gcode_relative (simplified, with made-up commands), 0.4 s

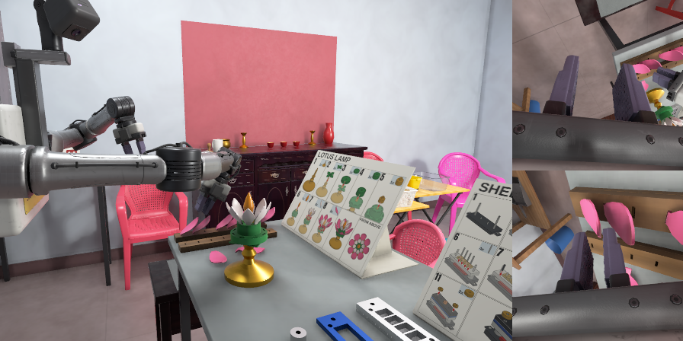R 520 67 876, -50 -1 -86, 86 4 -50, 15. L 340 322 1034, 24 -11 -97, 87 -42 26, 38. Base. Camera 302 -934 1178, 37 91 -17, 93 -38 0

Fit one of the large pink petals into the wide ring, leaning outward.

T1 G91 G1 X-0.5 Y-0.3 Z-3.3 A-0.8 B0.4 C-1.1 S14.6
